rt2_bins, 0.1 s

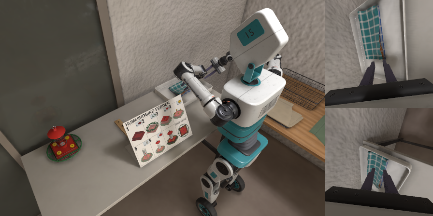R 565 -271 120, 51 36 -78, -84 1 -55, 30. L 559 -28 124, 53 -1 -85, -85 1 -53, 30. Base. Camera -314 923 1120, 56 -46 -69, -64 -77 0

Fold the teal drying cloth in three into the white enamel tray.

0 127 128 141 128 128 128 195 127 128 141 128 128 128 196 128 128 128
